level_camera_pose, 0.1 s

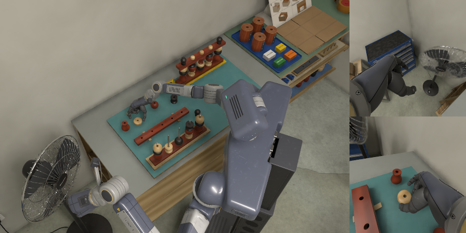R -201 1591 1101, -8 91 -40, -98 0 20, 41, tips 15 8 124, 15 85 125, 6 43 74, -10 40 66, -22 39 60. L -317 1155 457, -16 91 38, 92 0 39, 37, tips 15 -11 124, 15 -83 126, 6 -43 74, -10 -40 66, -21 -39 59. Base. Camera 1650, 1 82 57, 100 -1 0
R450898525492591460402500520041t500500500i500500500m500500500r500500500l500500500 L421789364484591538592500539037t500500500i500500500m500500500r500500500l500500500 B500500500

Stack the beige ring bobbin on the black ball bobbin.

Lr500500499
